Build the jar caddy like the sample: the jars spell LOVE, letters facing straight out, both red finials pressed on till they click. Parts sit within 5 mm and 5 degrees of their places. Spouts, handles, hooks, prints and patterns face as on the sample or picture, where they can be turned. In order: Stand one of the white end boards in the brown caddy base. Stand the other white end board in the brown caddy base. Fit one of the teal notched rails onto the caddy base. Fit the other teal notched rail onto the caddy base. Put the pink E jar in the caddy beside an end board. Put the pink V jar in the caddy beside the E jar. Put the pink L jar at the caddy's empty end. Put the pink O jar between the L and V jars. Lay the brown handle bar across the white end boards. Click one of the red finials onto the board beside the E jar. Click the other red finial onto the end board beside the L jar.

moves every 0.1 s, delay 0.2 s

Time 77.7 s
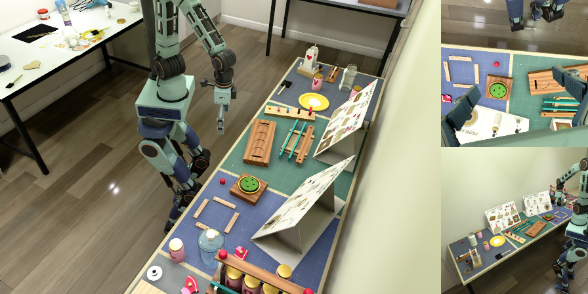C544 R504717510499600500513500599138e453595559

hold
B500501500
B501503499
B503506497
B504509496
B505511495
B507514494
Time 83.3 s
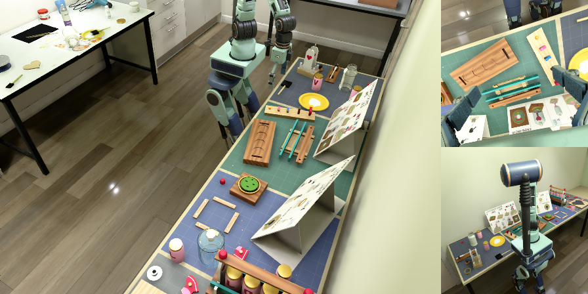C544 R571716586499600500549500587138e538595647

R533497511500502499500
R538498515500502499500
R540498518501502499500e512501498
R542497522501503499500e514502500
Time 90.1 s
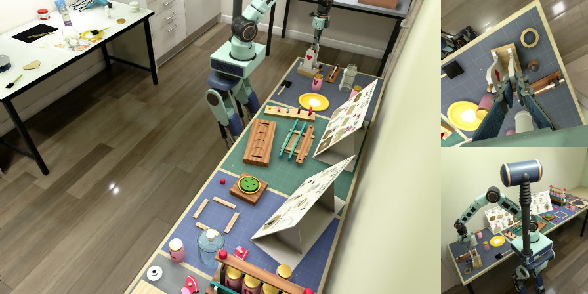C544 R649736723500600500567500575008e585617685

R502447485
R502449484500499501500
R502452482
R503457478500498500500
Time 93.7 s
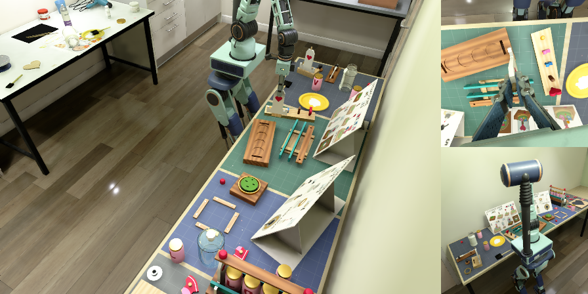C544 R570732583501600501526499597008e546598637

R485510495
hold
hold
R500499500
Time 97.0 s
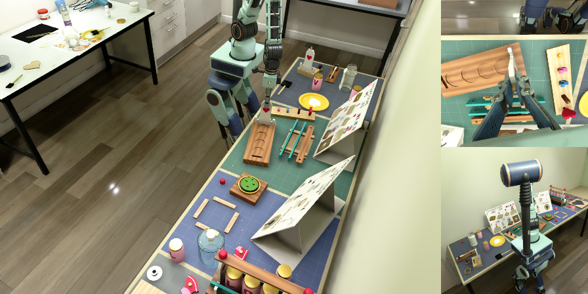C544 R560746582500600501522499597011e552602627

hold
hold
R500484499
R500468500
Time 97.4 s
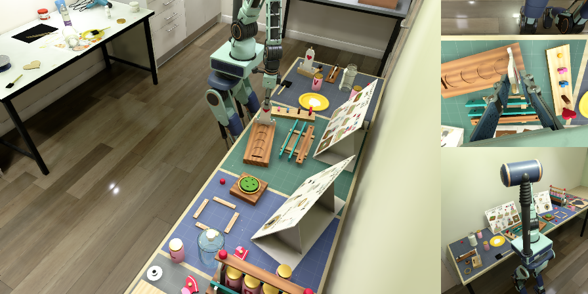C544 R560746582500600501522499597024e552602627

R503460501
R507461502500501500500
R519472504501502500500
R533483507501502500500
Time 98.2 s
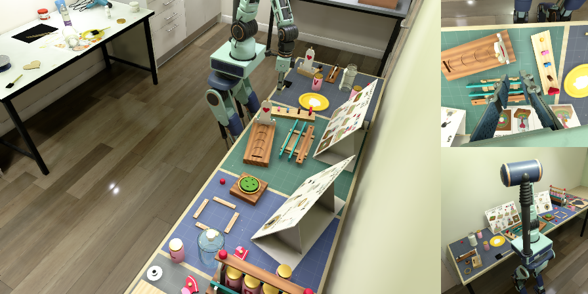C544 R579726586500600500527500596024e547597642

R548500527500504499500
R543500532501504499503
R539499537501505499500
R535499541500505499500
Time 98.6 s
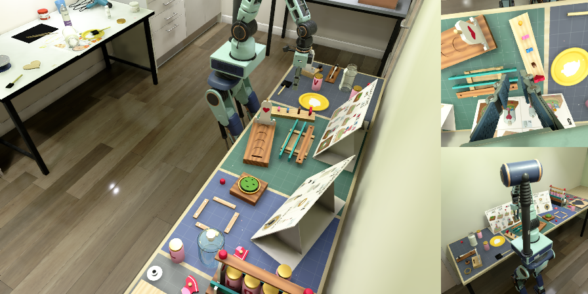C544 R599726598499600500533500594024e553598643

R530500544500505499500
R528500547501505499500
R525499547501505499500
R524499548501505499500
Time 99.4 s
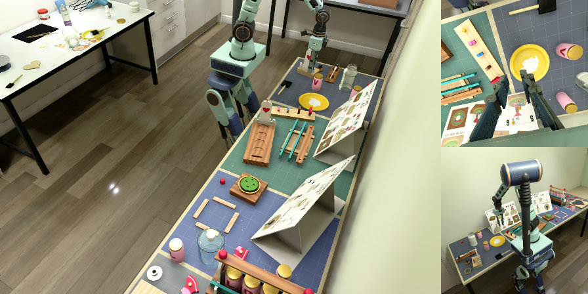C544 R623725638500600500546500589027e559598653

R518499551501505499500
R516500551500505499500
R514500552500505500500
R514500553501505500500
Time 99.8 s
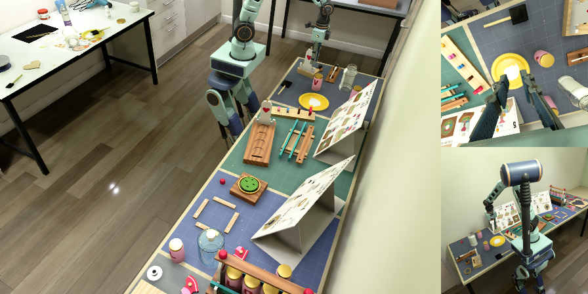C544 R631725659500600499553500585027e563600658

R513499553501504500500
R511499553501504500500
R509500552501505500500
R508500553501505500500
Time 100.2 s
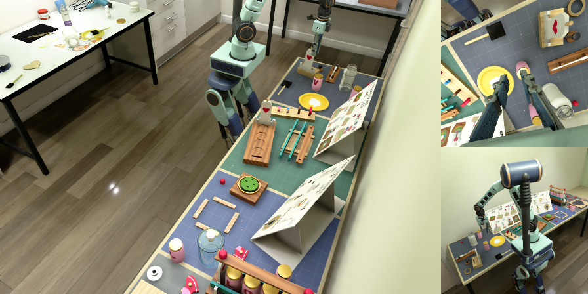C544 R637725682499600499559501581027e569602665

R508500553500504499500
R507499551500504499500
R504499544501504500500
R503500534
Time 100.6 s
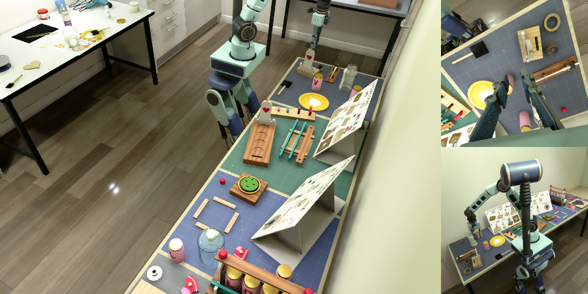C544 R640725705500600499564501577027e575606674

R501500518501501500500
R500500505
hold
hold
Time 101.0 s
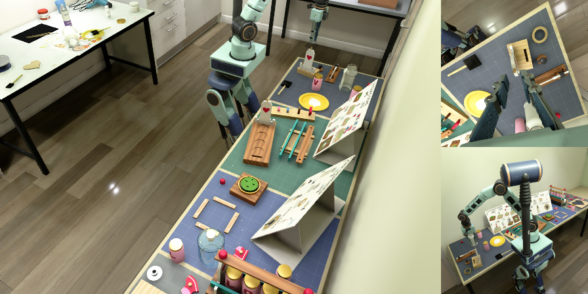C544 R641725714499600500566501575027e577608678

R500511500
R500523500
R501532500
R500535500
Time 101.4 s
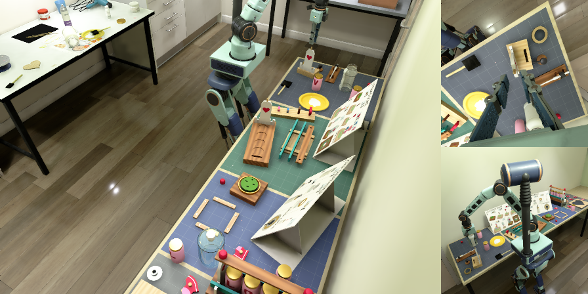C544 R641729714499600500566500575027e578610679

R500530500
R500522500
R500517499
R500514500
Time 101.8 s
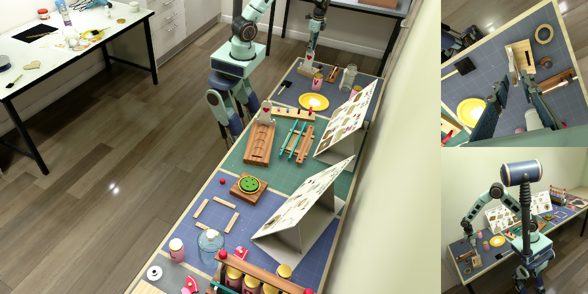C544 R641742714499600500566501575027e584615682

R500508500
hold
hold
R500499500500500500473
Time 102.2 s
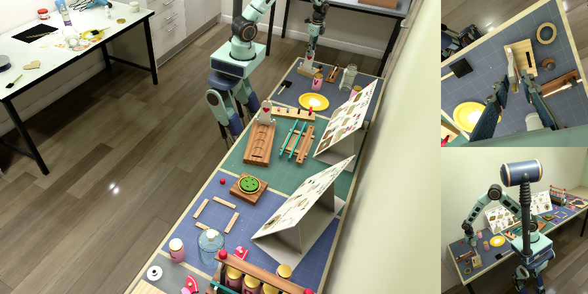C544 R641746714499600500566500575027e586616682

R500500500
hold
hold
hold
hold
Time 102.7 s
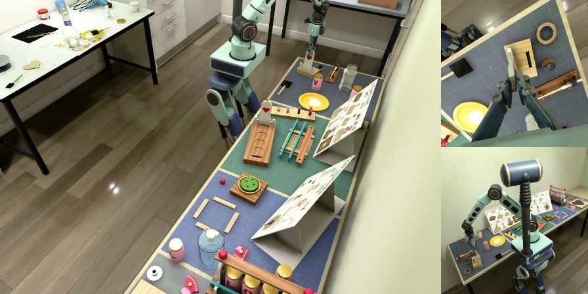C544 R641746714499600500566500575008e586616682

hold
hold
R500491500
R500481498
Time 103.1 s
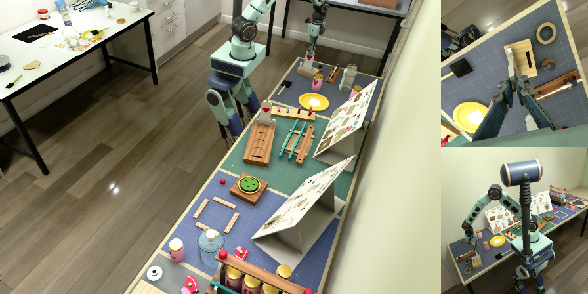C544 R641746714499600500566500575008e586616682

R501472494500499500500
R503467488
R506466475500499500500
R507467464500498500500
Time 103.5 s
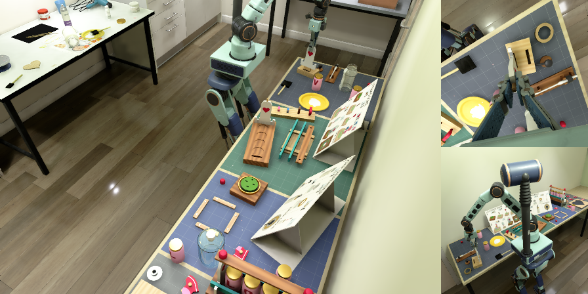C544 R642735712500600500565500576008e581611679

R507468457500498500500
R507471456500498500500
R505477454499497500500
R503483450499497500500
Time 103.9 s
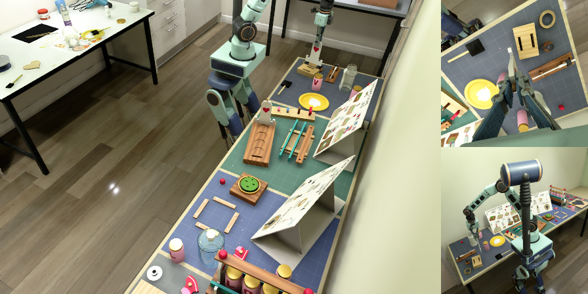C544 R645721694500600501563499578008e574605669

R501491448499497500500
R498497447499497501500
R495501448500497501500
R491503448500497500500
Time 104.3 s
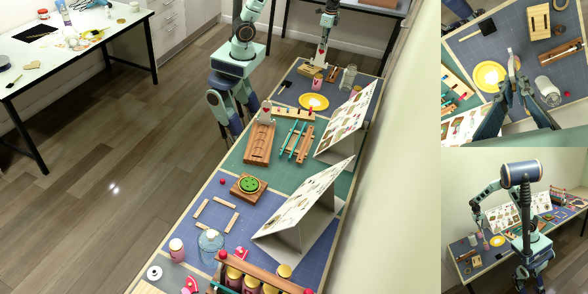C544 R645717672500600500559500581008e570602661

R487504448499497500500
R484504449499497500500
R481505450499496500500
R478505451499496500500
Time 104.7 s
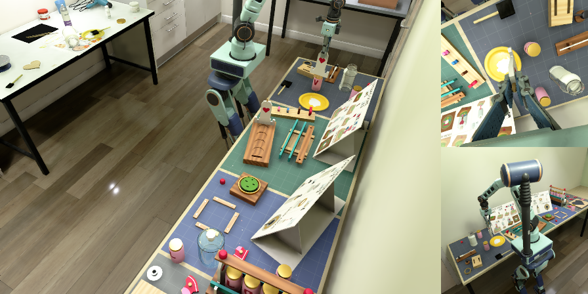C544 R639718649500600501555500583008e566601655

R476504451499497500500
R475504452500497500500
R475504454500497500500
R474504454499496500500
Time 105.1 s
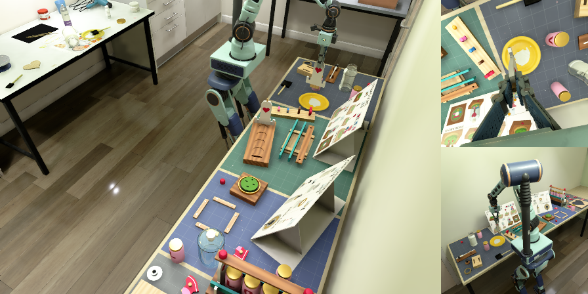C544 R629720628500600501551499586008e561599650

R473505454499496501500
R473504454499497501500
R472505453499497500500
R471505455499497500500
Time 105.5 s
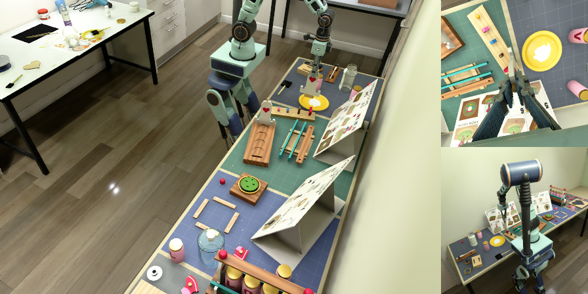C544 R617722608500600501546499589008e558599645

R470504455499497501500
R470504455499496501500
R470504456499496500500
R469504456500497500500e502505485
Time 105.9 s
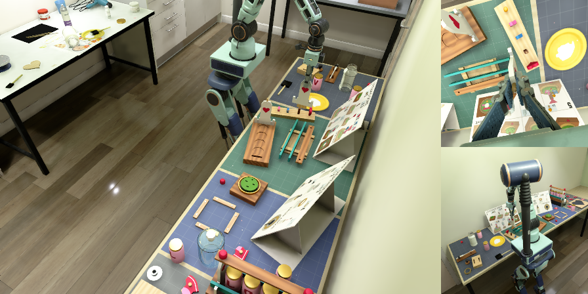C544 R605724589500600500541500591008e557600638

R468504456500497500500
R468505457499497500500
R467504457499497500500
R466504459499496501500
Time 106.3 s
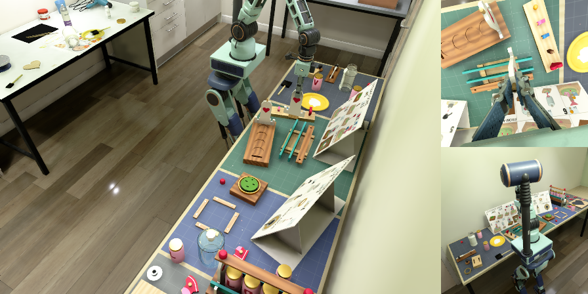C544 R591726570501600501537499593008e557602630

R466504459499496501500
R465504459499497500500
R465504460499497500500
R465505461499497500500
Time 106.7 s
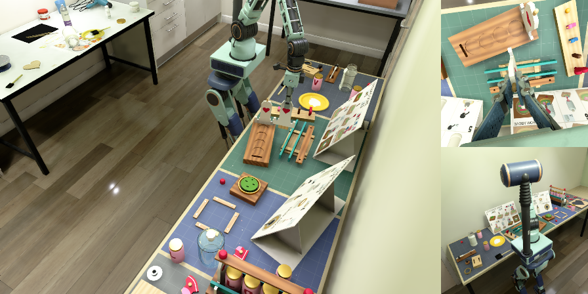C544 R576728552501600501532499595008e556606619

R465506461499497500500
R464508461499496500500
R463511462499496501500
R465513465499497501500
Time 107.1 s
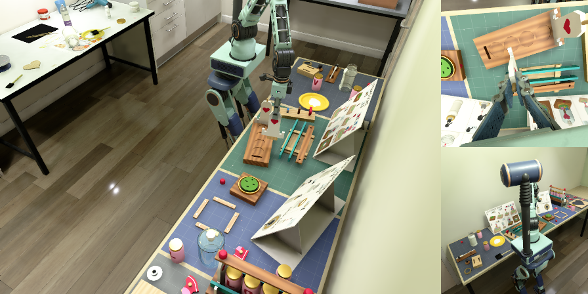C544 R560731534501600501527499596008e552613607

R471514471499498500500
R478513478
R488508488499499500500
hold
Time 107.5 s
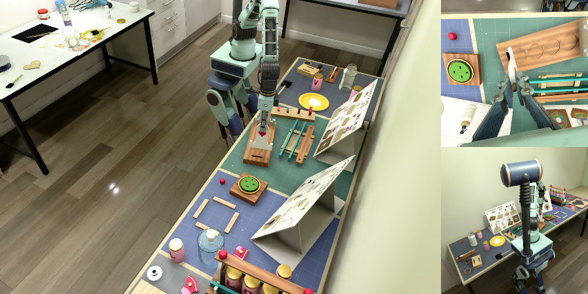C544 R547736522501600500524499597008e547620596

R500499500
hold
R500501500
R500506500501500501500
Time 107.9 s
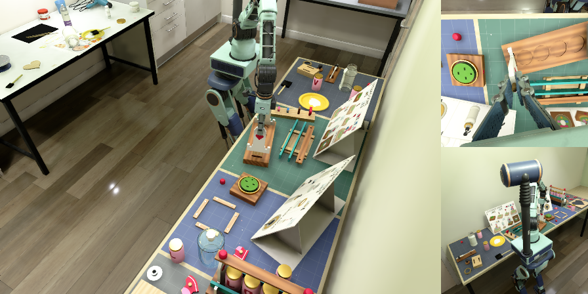C544 R546737521501600500523500597008e547621595

R499510500
R499508499501500501500
R500503500
hold
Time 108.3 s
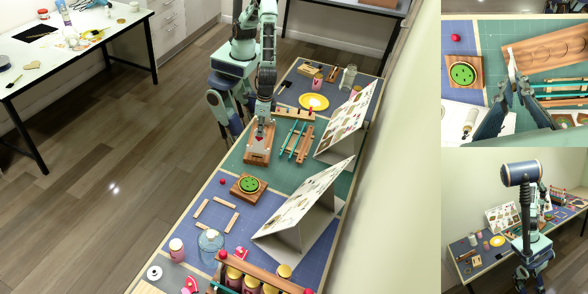C544 R546740521500600501523499597008e547623594

hold
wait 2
R500500500500500499500
R500502499
R500504500
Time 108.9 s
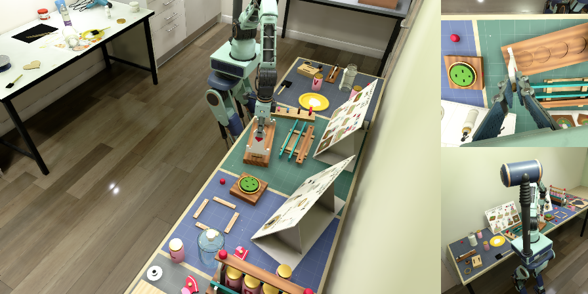C544 R546740521500600501523499597008e547623593

R500505500
R500505500
R500506500
R500507500
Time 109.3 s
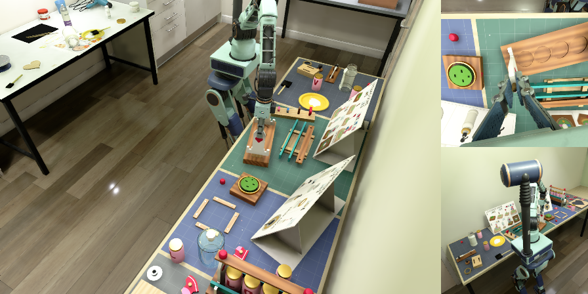C544 R546742521500600501523499597008e547624593

R500508500
R500509500
R500510500
R500511501
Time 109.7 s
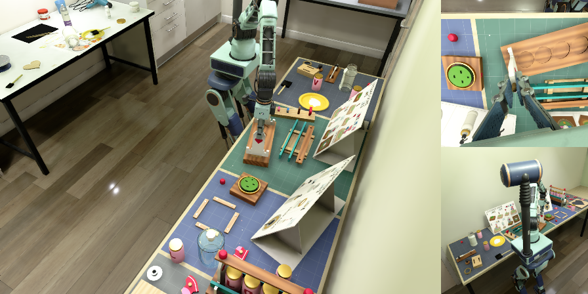C544 R546743520500600501523499597008e547624592

R501511501
R501511501
hold
R500507500
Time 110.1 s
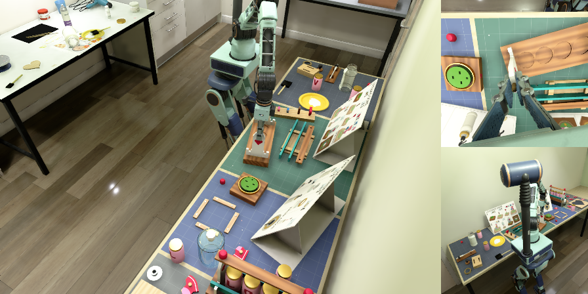C544 R546745521500600501523499597008e548625591

hold
hold
R500504501
R500503501500500500516
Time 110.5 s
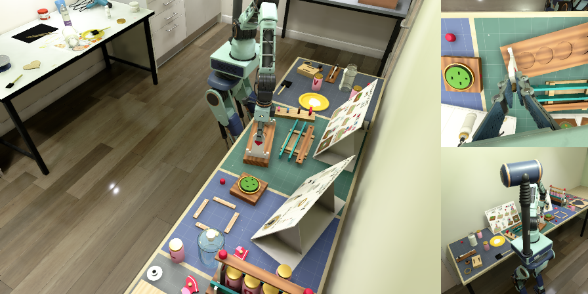C544 R546746520500600501523499597008e548626591

hold
hold
R500500500
hold
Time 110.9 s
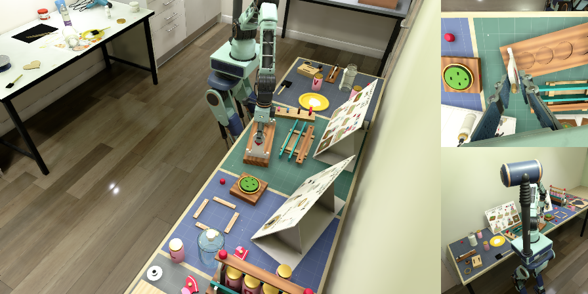C544 R546747521500600501523499597024e548626591

hold
R500486500
R500471500
R501461501500499500500
R503461502500497500500
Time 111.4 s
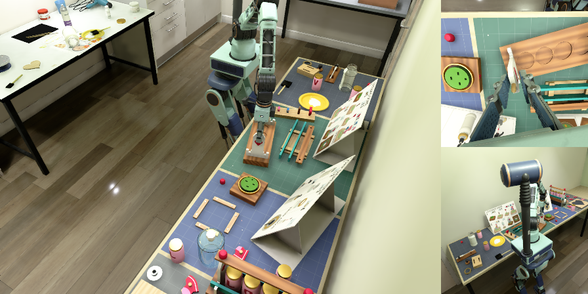C544 R546743520500600501523499597024e547623593

R509472504500493500500
R515485507501487500500
R524500511501480500500
R531512514500475500497
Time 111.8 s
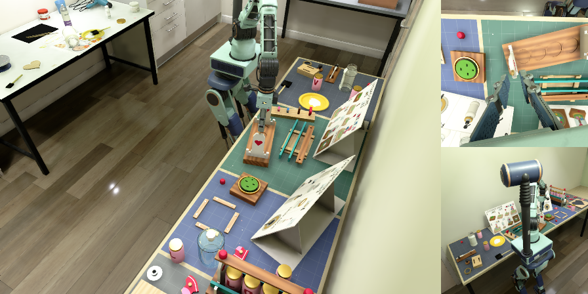C544 R549729522500600501515499599024e547617599

R534518516500473500500
R535521517500471500500e512501501
R534522517500471500500e512503500
R535522517500471500500e510504499
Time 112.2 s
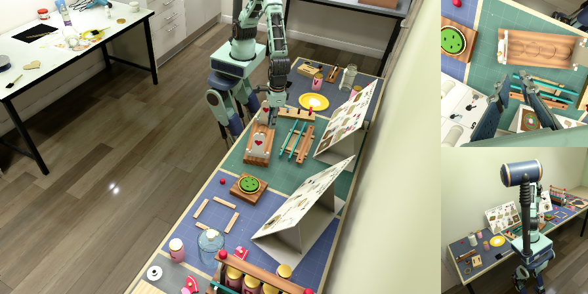C544 R562734528500600501477499597021e551617600

R535522517500471500500e510506497
R535522517500471499500e510507496
R534521516500471499500
R532520516500472500500
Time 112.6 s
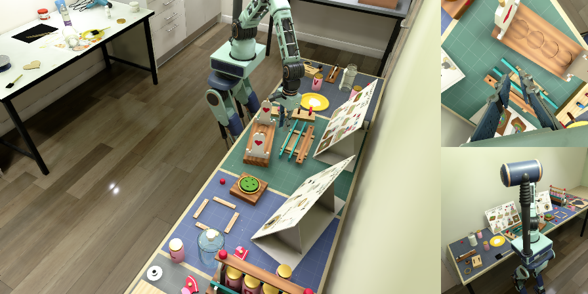C544 R577743536499600501437499578021e555619599

R528518514500477500500
R522513510500482499500
R512507506500490499500
hold
